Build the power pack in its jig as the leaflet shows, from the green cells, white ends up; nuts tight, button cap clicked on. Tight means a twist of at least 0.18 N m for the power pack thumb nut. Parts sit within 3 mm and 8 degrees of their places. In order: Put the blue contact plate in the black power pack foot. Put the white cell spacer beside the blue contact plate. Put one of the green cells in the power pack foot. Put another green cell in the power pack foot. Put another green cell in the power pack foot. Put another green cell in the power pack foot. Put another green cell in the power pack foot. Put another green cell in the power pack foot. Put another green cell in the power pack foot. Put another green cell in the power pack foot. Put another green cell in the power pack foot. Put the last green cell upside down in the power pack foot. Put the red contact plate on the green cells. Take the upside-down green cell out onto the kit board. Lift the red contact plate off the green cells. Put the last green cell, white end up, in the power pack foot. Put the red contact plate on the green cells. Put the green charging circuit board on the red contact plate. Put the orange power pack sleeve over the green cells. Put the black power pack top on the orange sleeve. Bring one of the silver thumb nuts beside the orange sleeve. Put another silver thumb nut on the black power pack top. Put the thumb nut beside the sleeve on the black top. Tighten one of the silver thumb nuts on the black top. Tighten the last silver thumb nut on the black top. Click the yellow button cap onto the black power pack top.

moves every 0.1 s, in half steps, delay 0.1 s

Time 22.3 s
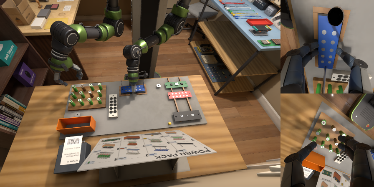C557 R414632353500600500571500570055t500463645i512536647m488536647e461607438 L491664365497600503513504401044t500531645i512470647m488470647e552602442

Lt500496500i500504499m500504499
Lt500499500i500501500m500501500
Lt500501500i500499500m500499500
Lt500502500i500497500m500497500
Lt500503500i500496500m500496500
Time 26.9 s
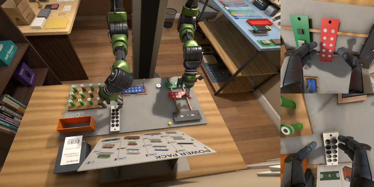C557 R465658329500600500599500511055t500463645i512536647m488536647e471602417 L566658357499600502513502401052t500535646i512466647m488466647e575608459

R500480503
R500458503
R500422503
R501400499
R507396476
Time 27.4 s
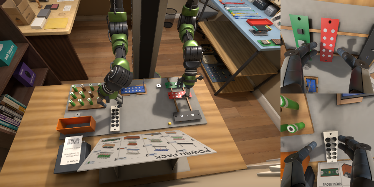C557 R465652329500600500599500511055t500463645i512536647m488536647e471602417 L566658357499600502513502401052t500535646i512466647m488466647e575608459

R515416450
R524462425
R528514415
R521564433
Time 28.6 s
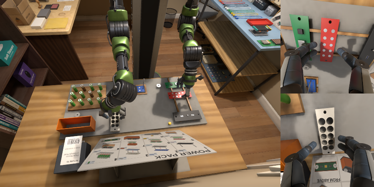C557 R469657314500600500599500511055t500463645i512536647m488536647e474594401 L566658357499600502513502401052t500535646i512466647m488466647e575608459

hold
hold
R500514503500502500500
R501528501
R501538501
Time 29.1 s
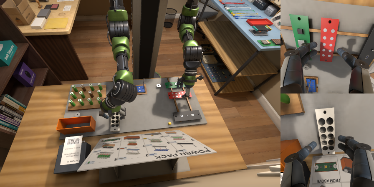C557 R469658314500600500599500511055t500463645i512536647m488536647e474594402 L566658357499600502513502401052t500535646i512466647m488466647e575608459

R501540501
R500534503
R500524503t500504500i500496500m500496500
R500514503t500505500i500495500m500495500
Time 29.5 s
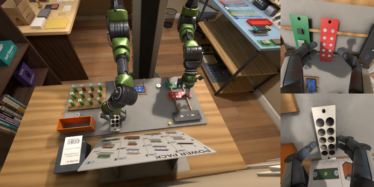C557 R469664314500600500599500510055t500463645i512536647m488536647e474593400 L566658357499600502513502401052t500535646i512466647m488466647e575608459

Rt500505500i500495500m500495500
Rt500505500i500495500m500495500
R500498503t500502500i500498500m500498500
Rt500507499i500495499m500495499
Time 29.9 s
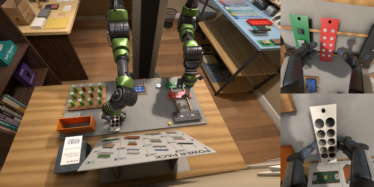C557 R469666314500600500599500510045t500468646i512530647m488530647e474593400 L566658357499600502513502401052t500535646i512466647m488466647e575608459

Rt500513497i500490498m500490498
Rt500515496i500488497m500488497
R500494503
R500476503t500514496i500487497m500487497
R500452503
R501414501i500488497m500488497
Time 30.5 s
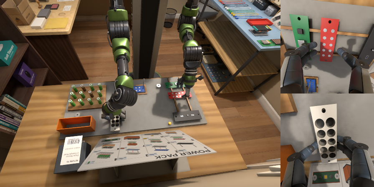C557 R469665314500600500599500510042t500470645i512530647m488530646e474593400 L566658357499600502513502401052t500535646i512466647m488466647e575608459

R503384506500496500500
R510368521500484500500
R520370542501466501500
R531396568501442501500
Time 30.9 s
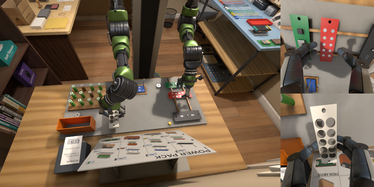C557 R470649315500600500599500513042t500470645i512530646m488530646e474595403 L566658357499600502513502401052t500535646i512466647m488466647e575608459

R543428588501424501500
R547462600500412500500
R548482604500408500500
R548494604500408500500
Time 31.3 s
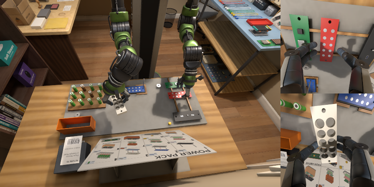C557 R476635327500600500588500548042t500470645i512530646m488530646e474602417 L566658357499600502513502401052t500535646i512466647m488466647e575608459

R548498604500408500500
R550498603500408500500
R550498603500408500500
R550498603501408499500
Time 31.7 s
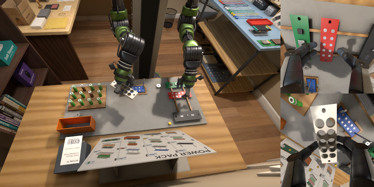C557 R484635344499600500552500585042t500470645i512530646m488530646e471607438 L566658357499600502513502401052t500535646i512466647m488466647e575608459

R548500602501410499500
R540504588501424499500
R531508568500440500500
R520508542500464500500
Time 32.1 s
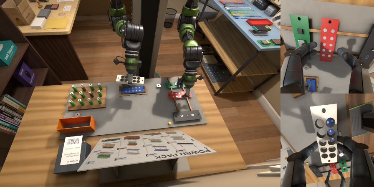C557 R491635358499600500509500600042t500470645i512530646m488530646e466608455 L566658357499600502513502401052t500535646i512466647m488466647e575608459

R510508521
R503504508501494499500
hold
hold
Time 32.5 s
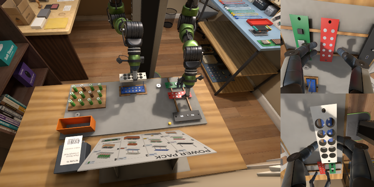C557 R494636365499600500488500599042t500470645i512530646m488530646e464608460 L566658357499600502513502401052t500535646i512466647m488466647e575608459

R500500503
hold
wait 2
R499502501
R497504500
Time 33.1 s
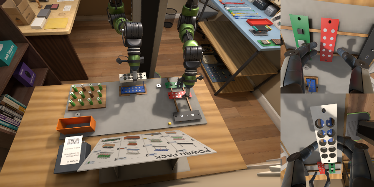C557 R494637365500600500488500599042t500470645i512530646m488530646e464608460 L566658357499600502513502401052t500535646i512466647m488466647e575608459

R497506500
R499506501
R500506503
hold
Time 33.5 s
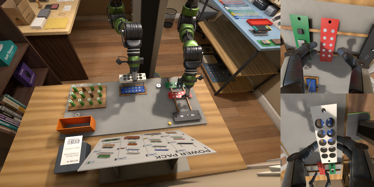C557 R493638365500600500488500599042t500470645i512530646m488530646e464608460 L566658357499600502513502401052t500535646i512466647m488466647e575608459

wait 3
R499500501
R499502501
R499504501500498500500
R500506503
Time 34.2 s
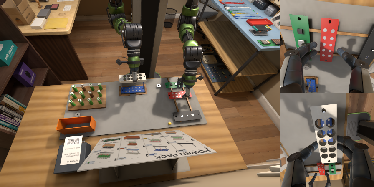C557 R493638365500600500488500599042t500470645i512530646m488530646e464608460 L566658357499600502513502401052t500535646i512466647m488466647e575608459

R500506503
R500508503
R499512501
R499516501
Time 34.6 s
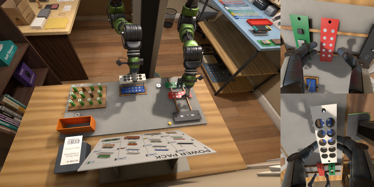C557 R493640365500600501487499599042t500470645i512530646m488530646e464608461 L566658357499600502513502401052t500535646i512466647m488466647e575608459

R499518501
R501516501
R501510501
R500506503
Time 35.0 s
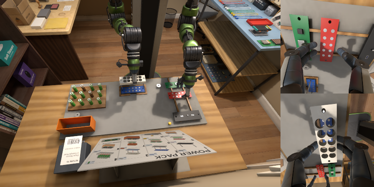C557 R493642365500600500487500599042t500471645i512530646m488530646e463608461 L566658357499600502513502401052t500535646i512466647m488466647e575608459

hold
Ri500487497m500487497
hold
hold
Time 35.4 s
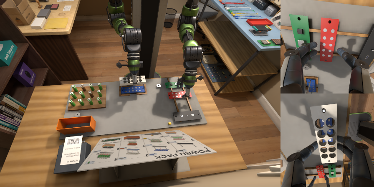C557 R493643365500600500487499599042t500470645i512530646m488530646e463608462 L566658357499600502513502401052t500535646i512466647m488466647e575608459

R501516501
R501536501
R501562501
R501578501
R501580501500502500500
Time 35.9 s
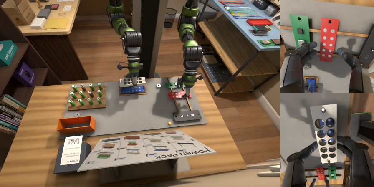C557 R493648365500600501487499599042t500470645i512530646m488530646e463608462 L566658357499600502513502401052t500535646i512466647m488466647e575608459

R500574503
R500556503
R499540501500500500500
R500522500
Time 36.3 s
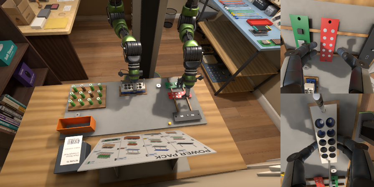C557 R493661365499600501488499599042t500470645i512530646m488530646e463608463 L566658357499600502513502401052t500535646i512466647m488466647e575608459

hold
hold
hold
R500500503t500511498i500490498m500490498
Rt500504499i500497499m500497499
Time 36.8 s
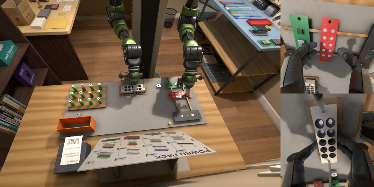C557 R493664365499600501488499599042t500470645i512530646m488530646e463608463 L566658357499600502513502401052t500535646i512466647m488466647e575608459

Rt500499500i500501500m500501500
Rt500498500i500502500m500502500
Rt500497500i500503500m500503500
Rt500497500i500503500m500503500
Ri500503500m500503500
Rt500498500
R500496500
R500480500t500498500
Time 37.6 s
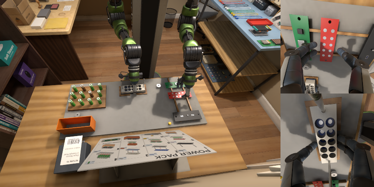C557 R493664365499600501488499599051t500466645i512534646m488534646e463608463 L566658357499600502513502401052t500535646i512466647m488466647e575608459

R500456500
R500422503
R500396503
R497376503
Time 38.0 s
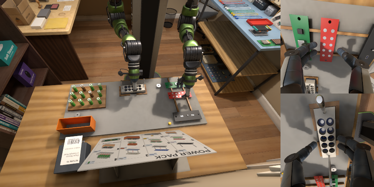C557 R493656365499600501488499599053t500464645i512534646m488534646e463608463 L566658357499600502513502401052t500535646i512466647m488466647e575608459

R486376500500504500500
R450406493500516500500
R412444483500528500500
R383476476500538500500
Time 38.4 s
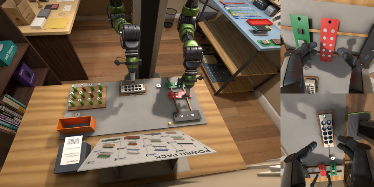C557 R489638364500600500492500600053t500464645i512534646m488534646e464608461 L566658357499600502513502401052t500535646i512466647m488466647e575608459

R370492472500540500500t500504500i500496500m500496500
R367498472500542500500t500511500i500488500m500488500
R366500474500542503500t500511500
R366500474500542503500t500511500i500488500m500488500
